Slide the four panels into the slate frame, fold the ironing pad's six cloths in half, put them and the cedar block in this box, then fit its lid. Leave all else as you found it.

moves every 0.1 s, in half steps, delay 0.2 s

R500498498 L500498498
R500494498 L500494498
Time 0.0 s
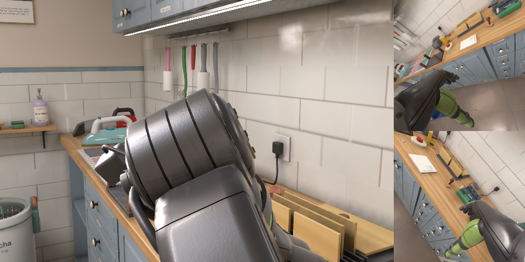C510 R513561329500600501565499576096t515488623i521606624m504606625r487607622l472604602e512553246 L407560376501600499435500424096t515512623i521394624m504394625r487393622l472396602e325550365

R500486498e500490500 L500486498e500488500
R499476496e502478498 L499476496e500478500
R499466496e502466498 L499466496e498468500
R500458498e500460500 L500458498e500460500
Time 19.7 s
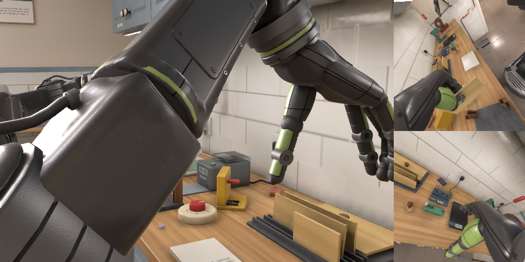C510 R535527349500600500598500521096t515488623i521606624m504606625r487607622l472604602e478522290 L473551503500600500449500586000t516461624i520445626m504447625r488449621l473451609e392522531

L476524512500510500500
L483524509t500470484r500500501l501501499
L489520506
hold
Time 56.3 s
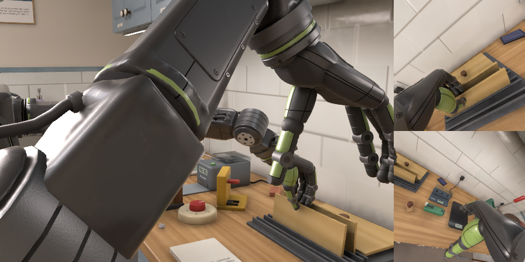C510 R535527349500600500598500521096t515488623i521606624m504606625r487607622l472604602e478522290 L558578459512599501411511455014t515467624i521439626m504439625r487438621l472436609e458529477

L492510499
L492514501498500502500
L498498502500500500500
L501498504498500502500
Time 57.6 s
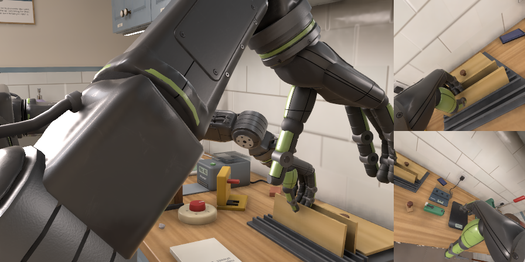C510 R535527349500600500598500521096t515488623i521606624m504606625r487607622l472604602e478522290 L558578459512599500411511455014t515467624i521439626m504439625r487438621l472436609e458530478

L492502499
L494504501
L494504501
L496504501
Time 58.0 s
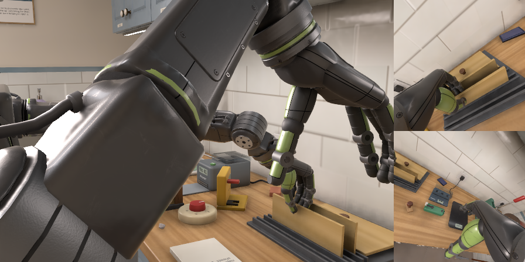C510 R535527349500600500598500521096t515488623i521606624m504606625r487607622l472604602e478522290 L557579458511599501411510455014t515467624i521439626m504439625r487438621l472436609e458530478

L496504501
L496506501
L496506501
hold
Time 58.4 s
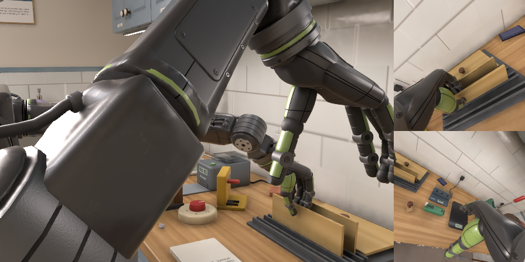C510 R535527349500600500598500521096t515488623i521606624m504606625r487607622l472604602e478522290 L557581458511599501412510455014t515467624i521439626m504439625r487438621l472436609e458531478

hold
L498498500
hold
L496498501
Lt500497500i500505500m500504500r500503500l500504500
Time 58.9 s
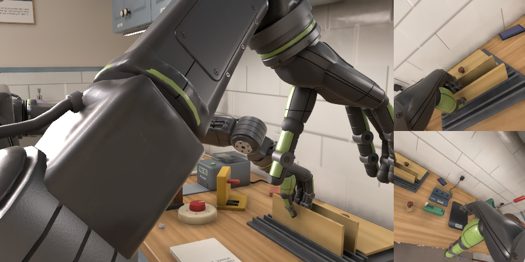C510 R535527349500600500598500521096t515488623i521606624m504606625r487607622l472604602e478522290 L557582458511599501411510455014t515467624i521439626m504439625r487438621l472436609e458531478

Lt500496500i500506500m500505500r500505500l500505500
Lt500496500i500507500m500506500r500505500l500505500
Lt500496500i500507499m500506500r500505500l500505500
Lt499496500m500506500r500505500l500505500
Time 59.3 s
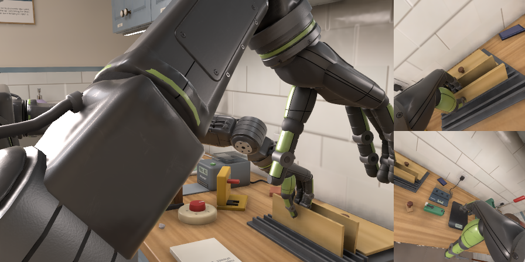C510 R535527349500600500598500521096t515488623i521606624m504606625r487607622l472604602e478522290 L557582458511599501412510455007t516465624i521443626m504443626r487441621l472440609e458531478

Lt500496498m500501499r500508500l500508500
Lt502482493i499510496m500503497
Lt504469486i499516493m500506496r501504498
Lt504465482i499517492m501507496r502506497l502503499
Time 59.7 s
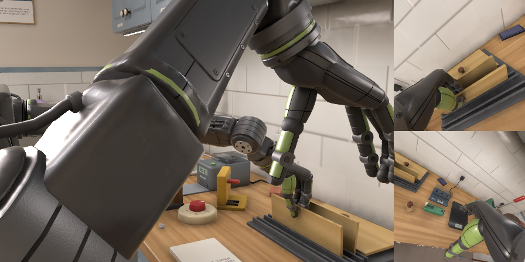C510 R535527349500600500598500521096t515488623i521606624m504606625r487607622l472604602e478522290 L557582458511599501411510455003t515465625i521447626m504446625r487448622l472447610e458531478

Lt504465482i497517492m501507497
Lr501505498
Li500518492
Lt504466483l501503499
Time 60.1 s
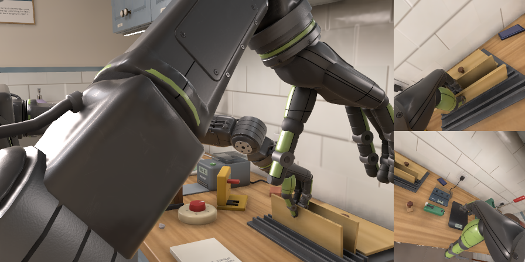C510 R535527349500600500598500521096t515488623i521606624m504606625r487607622l472604602e478522290 L557582458511599501411510455000t516463624i521448625m505447625r488448622l472448610e458531478

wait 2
L496486501
L496474503
L496454503498498498500
L492440503
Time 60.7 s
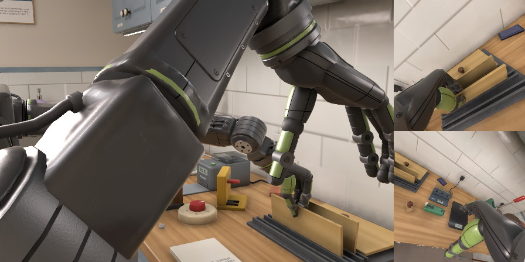C510 R535527349500600500598500521096t515488623i521606624m504606625r487607622l472604602e478522290 L557580458511599501411510455000t516463624i520448626m505447625r488448622l472448610e458530478

L483428509500502498500
L474420512500508498500i499522490e485458535
L468418515500512500500e482454537
L464420518500512500500
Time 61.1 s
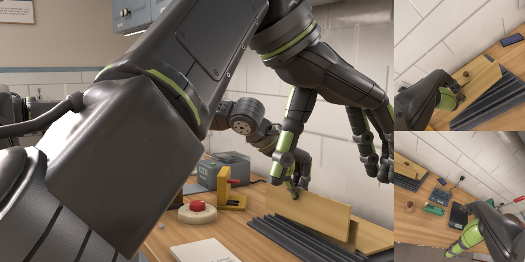C510 R535527349500600500598500521096t515488623i521606624m504606625r487607622l472604602e478522290 L554565460512599499410511457000t517461624i520446626m505448625r488450621l473451609e455523484

L458438527500510500500
L452458540500506500500
L445478551t501468483m500506497l500501500
L438490558500502502500
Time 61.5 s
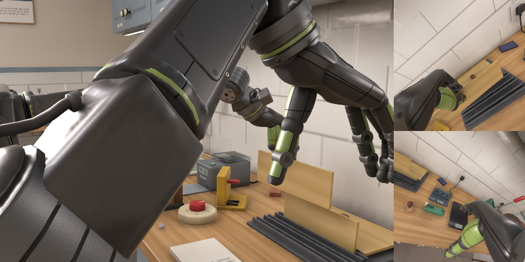C510 R535527349500600500598500521096t515488623i521606624m504606625r487607622l472604602e478522290 L546552466513599499407511464000t518461624i522446626m505448625r488450621l473451609e449517495

L435496561e445496563
L435496561498502500500
L437494561498502500500i497522489l501501499
L437496561
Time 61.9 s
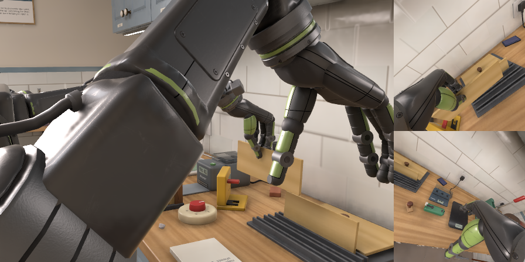C510 R535527349500600500598500521096t515488623i521606624m504606625r487607622l472604602e478522290 L534551477512599499407511465000t517461624i522446626m504448625r488450621l473451609e437516510

L437496561500502502500
L437496563
L435496563500502500500t500468483l501500500e431500539
L437496561
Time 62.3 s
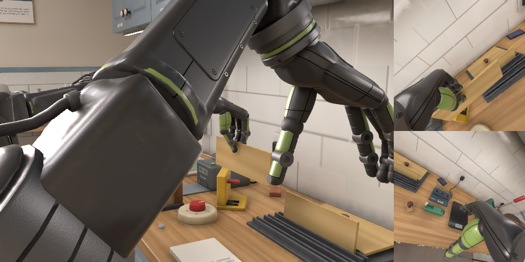C510 R535527349500600500598500521096t515488623i521606624m504606625r487607622l472604602e478522290 L519550492512599499407511466000t518461624i522446626m504448625r488450621l473451609e422518520

L437494561500502500500
L437496561
L437496563
L437496563498502500500
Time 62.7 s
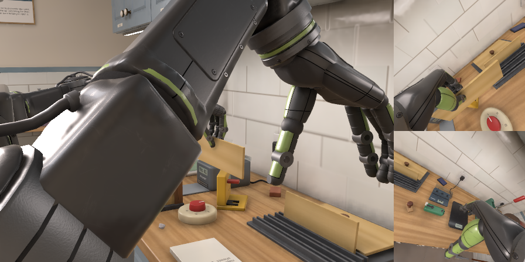C510 R535527349500600500598500521096t515488623i521606624m504606625r487607622l472604602e478522290 L506550505512599499406511467000t517461624i522446626m504448625r488450621l474451609e407519528

L437496561t499469484m500505498
L435496561500502500500
L437496561e432504507
L437496561e434500502
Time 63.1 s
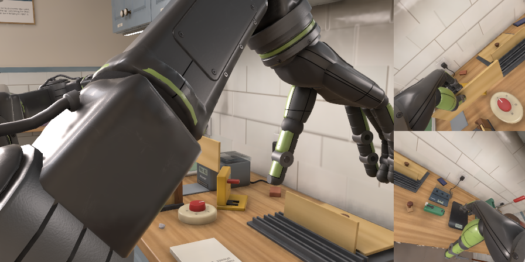C510 R535527349500600500598500521096t515488623i521606624m504606625r487607622l472604602e478522290 L494549517512599498406511468000t517461624i522446626m504447625r488450621l474451609e390522531

L437496561500502502500
L437498561
L441500562
L445510561
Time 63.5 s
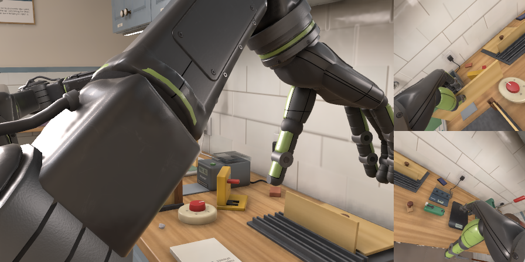C510 R535527349500600500598500521096t515488623i521606624m504606625r487607622l472604602e478522290 L479549532512599498405511470000t517461624i522446626m504447625r488450621l474451609e376523531

L457518549
L469522535
L482524517500502500500
L494520503
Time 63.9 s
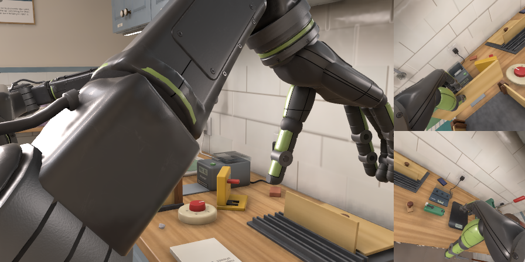C510 R534527349500600500598500521096t515488623i521606624m504606625r487607622l472604602e478522290 L470553544512599498405511470000t517461624i522446626m504447625r488450621l474451609e367525530

L498510500
L498502498
hold
hold
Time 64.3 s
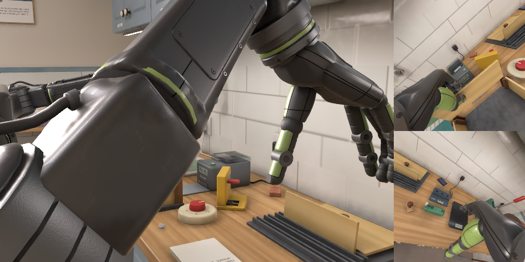C510 R535527349500600500598500521096t515488623i521606624m504606625r487607622l472604602e478522290 L469556545512599498405511471000t517461624i522446626m504447625r488450621l474451609e366525530

Lt498469484i497523489r500504498l501501499
hold
L500496498
L501496496
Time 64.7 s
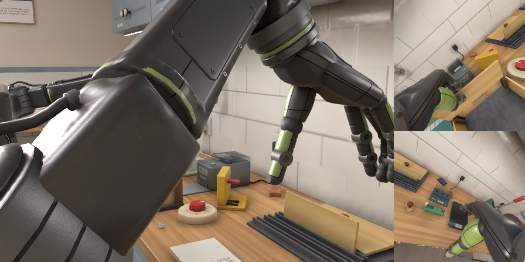C510 R535527349500600500598500521096t515488623i521606624m504606625r487607622l472604602e478522290 L469556544512599498405511470000t517461624i521446626m504448625r487450621l474451608e366525530

Lt498469484l501499500
hold
hold
L498500500l499499500
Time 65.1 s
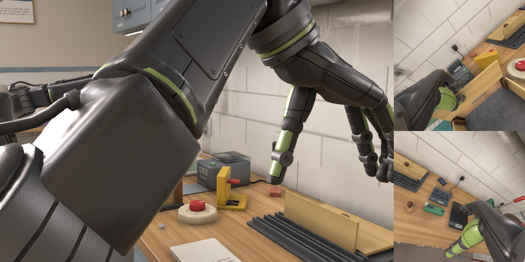C510 R535527349500600500598500521096t515488623i521606624m504606625r487607622l472604602e478522290 L470556544512599498405511470000t516461624i521446626m504447625r487450621l475450608e366525530

L498502500498500498500
L500504500
L500506500
L500506500500500498500
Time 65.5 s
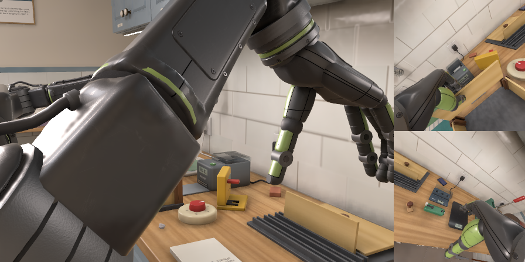C510 R535527349500600500598500521096t515488623i521606624m504606625r487607622l472604602e478522290 L470557544512599497405511470000t516461624i521446626m504447625r487450621l474449608e366526530

L500506498498500498500
L498504498498500498500
L498502500
hold
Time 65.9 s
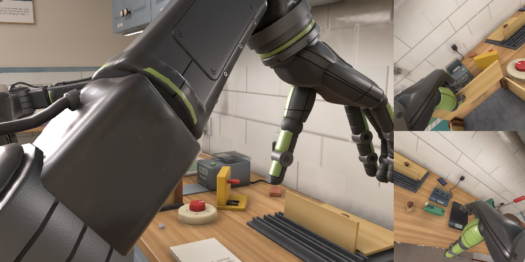C510 R535527349500600500598500521096t515488623i521606624m504606625r487607622l472604602e478522290 L470559544513599496405512470000t516461624i521446626m504447625r487450621l474449608e366526530

hold
L500498498
hold
L498498498
L498502498500502498500
L498506498
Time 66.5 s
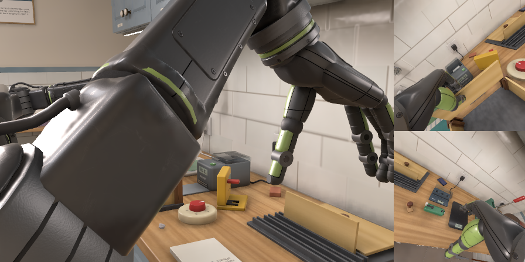C510 R535527349500600500598500521096t515488623i521606624m504606625r487607622l472604602e478522290 L470559544513599496405512470000t516461624i521446626m504447625r487450621l474449608e366526530

L498508498t497469484i498524488r501505498l499499500
L498508498
L498508500
L498510500
